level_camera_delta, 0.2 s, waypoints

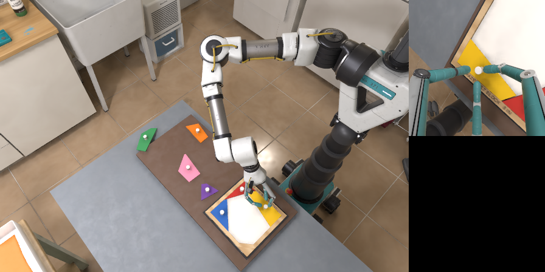R 234 1163 410, 34 88 -34, -62 48 62, 28, tips 0 -20 199, 18 10 199, -18 11 199. Base. Camera 1233, 0 85 53, 100 0 0

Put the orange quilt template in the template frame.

R478478530500522500501t500499501i500501500m500500500 B500500500
